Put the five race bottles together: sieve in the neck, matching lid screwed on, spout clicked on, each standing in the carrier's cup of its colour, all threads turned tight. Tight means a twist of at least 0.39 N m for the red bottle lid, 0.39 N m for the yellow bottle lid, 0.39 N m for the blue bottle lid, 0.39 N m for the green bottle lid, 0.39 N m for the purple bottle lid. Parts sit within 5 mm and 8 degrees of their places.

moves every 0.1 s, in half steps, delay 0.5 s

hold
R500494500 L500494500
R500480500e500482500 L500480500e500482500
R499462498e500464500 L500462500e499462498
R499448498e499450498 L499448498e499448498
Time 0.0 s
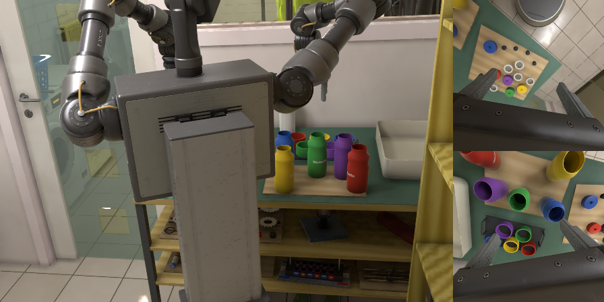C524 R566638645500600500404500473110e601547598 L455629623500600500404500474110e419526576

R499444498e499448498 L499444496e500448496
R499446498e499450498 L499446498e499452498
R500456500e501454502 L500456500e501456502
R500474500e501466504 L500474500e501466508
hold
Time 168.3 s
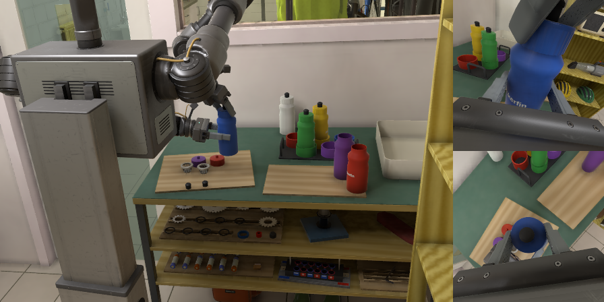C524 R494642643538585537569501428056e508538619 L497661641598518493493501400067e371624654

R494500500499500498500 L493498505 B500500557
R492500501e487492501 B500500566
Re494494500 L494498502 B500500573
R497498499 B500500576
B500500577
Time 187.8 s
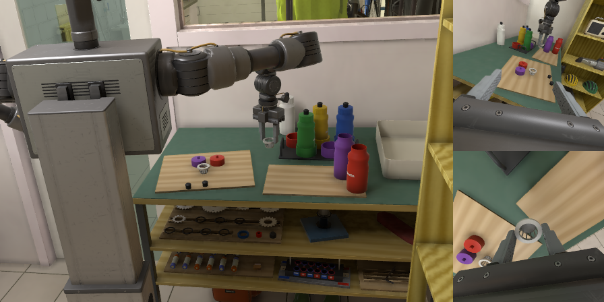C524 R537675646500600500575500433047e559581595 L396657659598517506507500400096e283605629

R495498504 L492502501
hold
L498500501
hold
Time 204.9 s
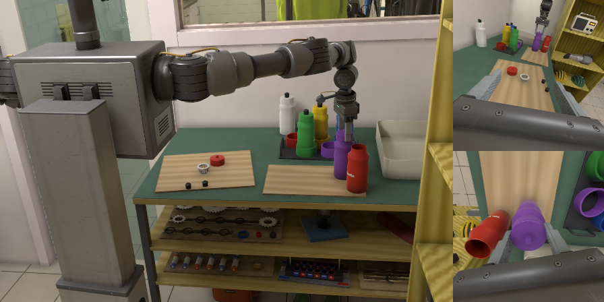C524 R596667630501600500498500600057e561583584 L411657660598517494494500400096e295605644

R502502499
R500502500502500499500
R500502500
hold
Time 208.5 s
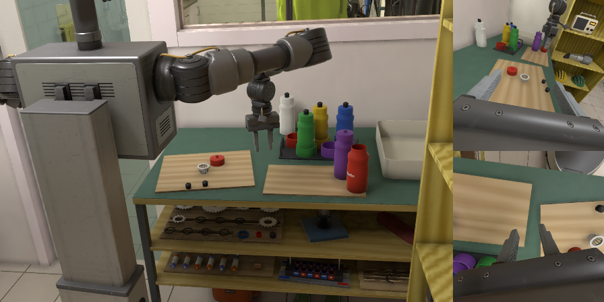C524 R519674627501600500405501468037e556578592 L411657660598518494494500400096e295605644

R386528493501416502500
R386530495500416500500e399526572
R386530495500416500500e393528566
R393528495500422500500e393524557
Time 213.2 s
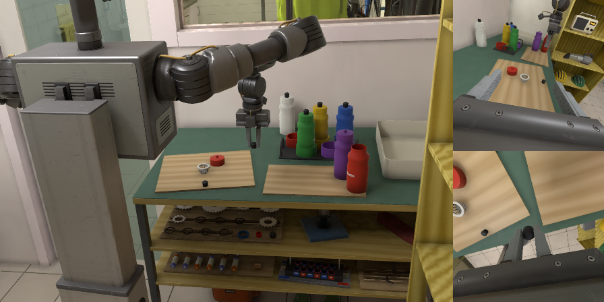C524 R523667628499600500599501485020e558568587 L411657660598518494494500400096e295605644

R631482506502440499500
R634486507502440499500
R634488507499440498500e499512509
R630490507499440498500e492512524
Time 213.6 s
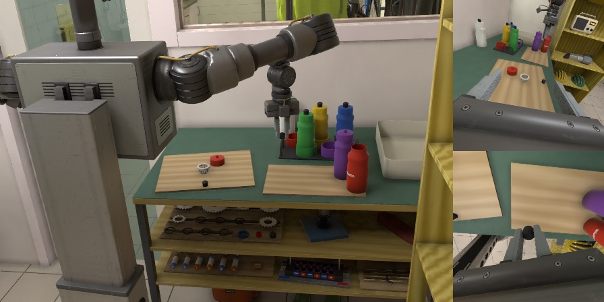C524 R548660629499600500597501524020e563565576 L411657660598517494494500400096e295605644

R619494507499444498500
R604494506502452499500
R575494505501466497500
R549494504501476497500
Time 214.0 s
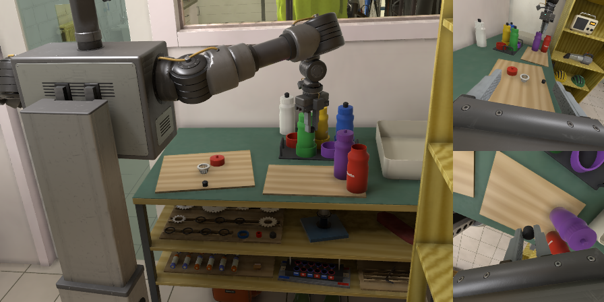C524 R573657630499600500581501559020e564565573 L411657660598517494494500400096e295605644

R521498505
R507500502
hold
hold
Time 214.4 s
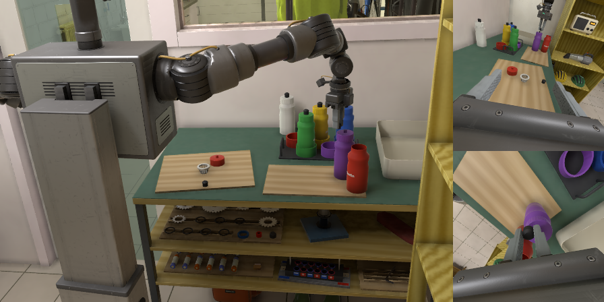C524 R593656630499600500559501581020e562567581 L411657660598518494494500400096e295605644

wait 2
R499508498
R499518496
R499526498
R500526500
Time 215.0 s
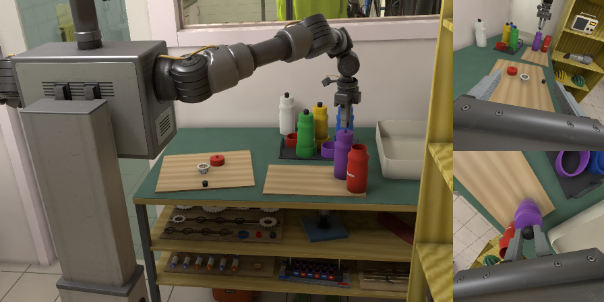C524 R596656631500600500554500584020e560568583 L411657660598517494494500400096e295605644

R500524500
R499524498e499526503
R499526498e499526503
R501532497
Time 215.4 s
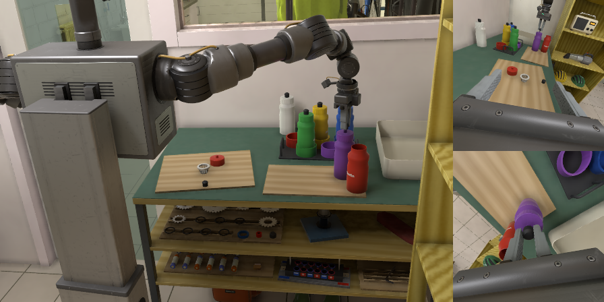C524 R596659630500600500555500584020e561569583 L411657660598517494494500400096e295605644

R504534499
R505530496
R505516496
R503502497
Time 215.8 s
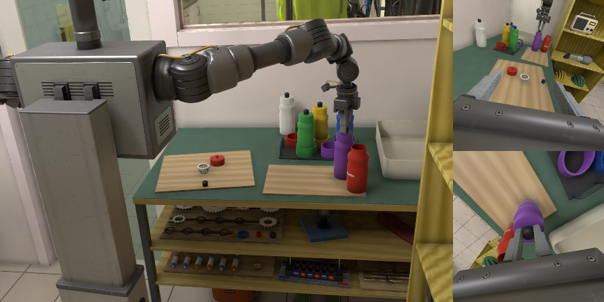C524 R596661631500600501555499584020e561572583 L411657659598517494494500400096e295605644

R504498499
hold
hold
hold
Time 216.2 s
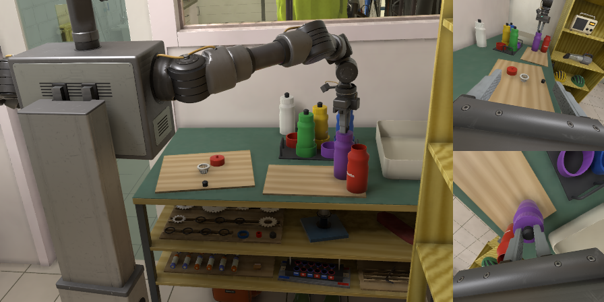C524 R596661631501600501555499584020e561572583 L410657659598517494494500400096e295605644

hold
hold
R500500500500500500540
R500498500500500500540
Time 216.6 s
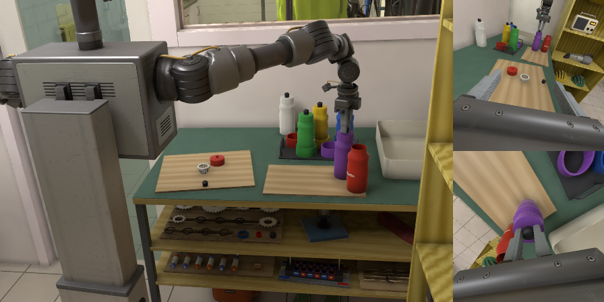C524 R596661631500600500555500584020e561572583 L411657660598518494494500400096e295605644

R499498498500500500540
R499498498500500500540
R500500500500500500527
hold
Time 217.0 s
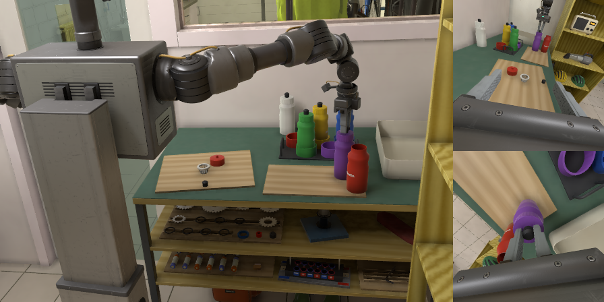C524 R596661630500600500555500584020e561572583 L411657660598518494494500400096e295605644

R500502500
hold
hold
R499506498
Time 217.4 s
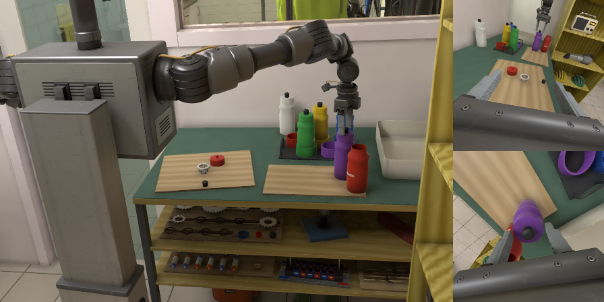C524 R596661630500600500555500584067e561572583 L411657660598517494494500400096e295605644

R499516498
R500524500
R502526499500500500460
R500520500500500500460
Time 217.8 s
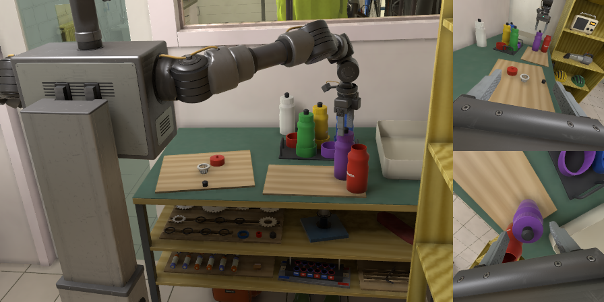C524 R596661630500600500555500584075e561572583 L411657660598517494494500400096e295605644

R500514500500500500460
hold
R500502500500500500460
R500502500500500500490
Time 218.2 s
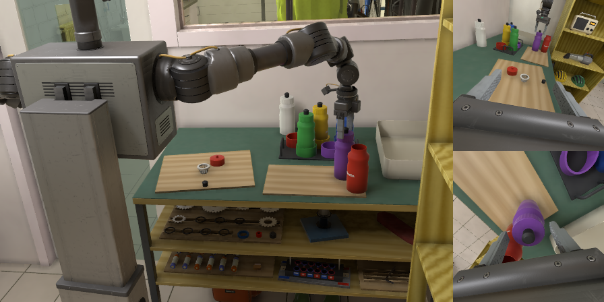C524 R596665630500600500555500584075e561574583 L411657660598517494494500400096e295605644

R500502500500500500490
R500502500500500500490
hold
hold
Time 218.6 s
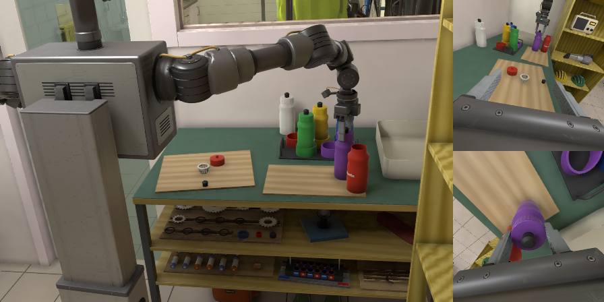C524 R596666630500600500555500584057e561575584 L411657660598517494494500400096e295605644

hold
R500488500 L514500497
R496476501500498500500 L531500492
R477458502500490500500 L562500484
R450452505500480500500 L590500477
R415454508500466500500 L618500471e587532541
R390464509498456501500 L634500469e605534543
R373472511498448501500 L642502468e619536539
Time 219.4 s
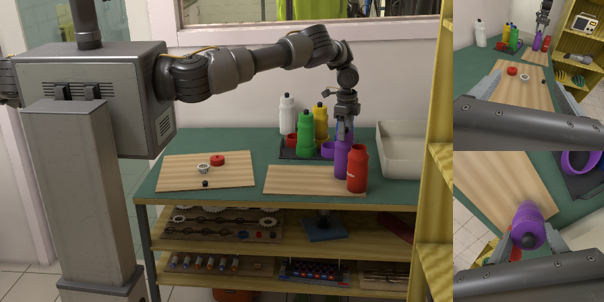C524 R596665630500600500554500584057e561574583 L414657659598517494494500400096e297606645

R370478515499448503500 L639502467e622536531
R368478515499448503500 L639502467
R368478513499448503500 L638500467
R365476512500446500500 L629500468
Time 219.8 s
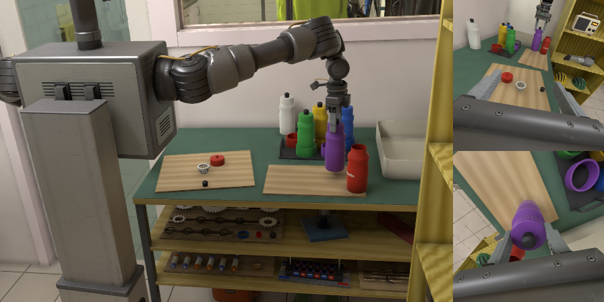C524 R582656632501600500537500593057e563566577 L434657654598517494494500400096e312612652

R367478512501446502500 L612500473
R368478513499446503500e467468547 L581500481
R365478512499446503500e458468557 L551498488
R365478512498448501500 L522500496
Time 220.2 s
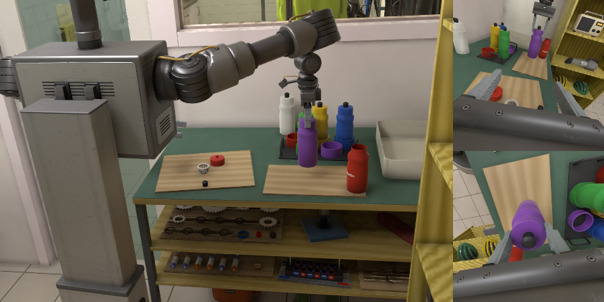C524 R558652635501600500503500600057e562561578 L461658647598517494494500400096e335619657

R364476515500448500500
R366476514498448501500
R370478513499448503500
R384480511499452503500
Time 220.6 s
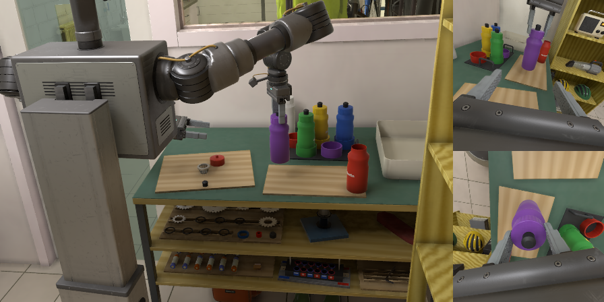C524 R533648637500600500468500595057e556556586 L479658643598517494494500400096e352622656

R402484508501460502500
R429488506500472500500
R454492503500482500500e468486523
R477496502e483490511
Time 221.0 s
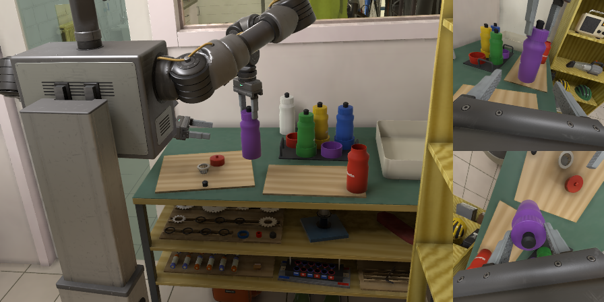C524 R507644640501600499437501578057e545551599 L479658643598517494494500400096e353623656

Re493494503
hold
hold
hold
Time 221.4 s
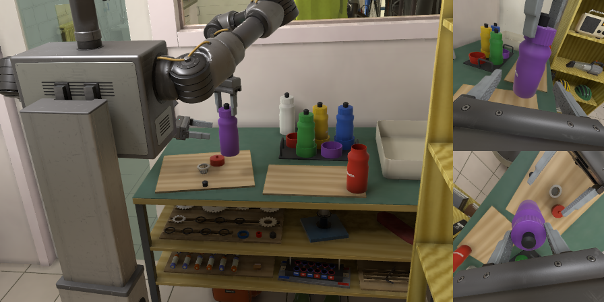C524 R492641642501600499422501563057e536548607 L479658643598517494494500400096e353623656

hold
L514502499
L531506496
L558512494e559508492
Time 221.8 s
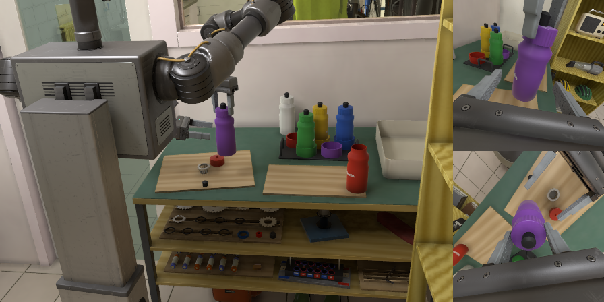C524 R491641642500600499422501562057e535548607 L479658643598518494494500400096e353623656

L575514494e574510486
L569512496e570508486
L548508496500500500466
L523504499
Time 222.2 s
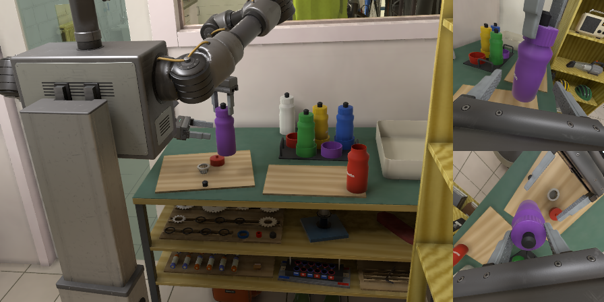C524 R491641642500600499422501562057e535548607 L482658643598517494494500400096e355623656

L510502498
R497498499 L503500501
hold
hold
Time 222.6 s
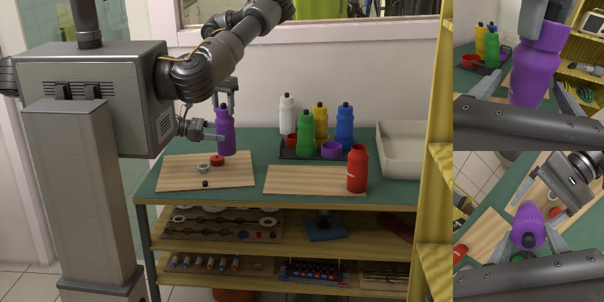C524 R492641642500600499422500562057e535548607 L494661642598517494494500400096e367625653

hold
hold
L498498501500500500504
hold
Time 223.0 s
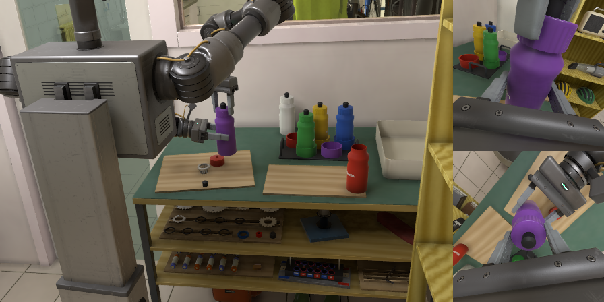C524 R491641642501600500422500562057e536548607 L495661642598517494494500400069e369625653

hold
hold
R497500499498522501500
R497500499498548501500
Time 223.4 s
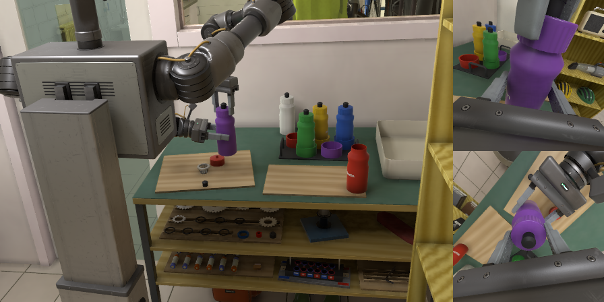C524 R492641642501600500422500562057e536548607 L496661642598517494494500400069e369625653

R496500500498582501500
R497500499498606501500
R497500499498620501500
R500500500498622501500e504510500
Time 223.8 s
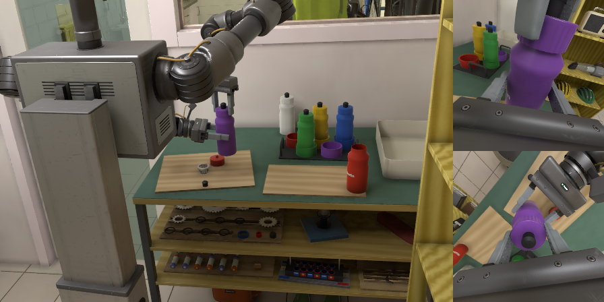C524 R491641642500600500424500565057e536548607 L496661641598517494493500400069e369625653

R500500500498622501500
R500500500498622501500e496490500
R499500498498622501500
R499500498498622501500e497494499
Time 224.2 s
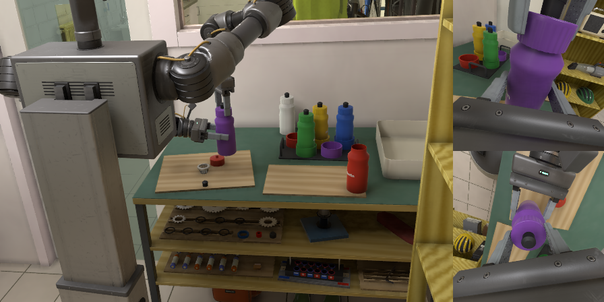C524 R491641642500600500476500597057e537550608 L495661642598517493493500400069e369625653

R501500497498620501500
R502500499498620501500
R502500499496622501500e503506501
R501502497496622501500e496490500
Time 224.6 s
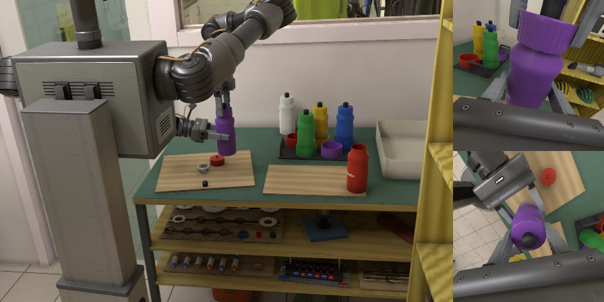C524 R492641643500600500554500584057e536550607 L496661642598518493493499400069e369625653

R500500496498622501500
R500500494497620499500
R500500496498622501500e503510501
R500500496496622501500
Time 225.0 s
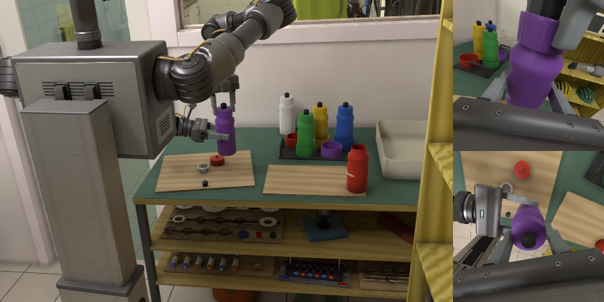C524 R492641643500600501598500520057e537551607 L496661642598518493493499400069e369625653

R500500496498622501500e499494498
R500500496498622501500e495488498
R498500494498622501500
R498500494497618499500
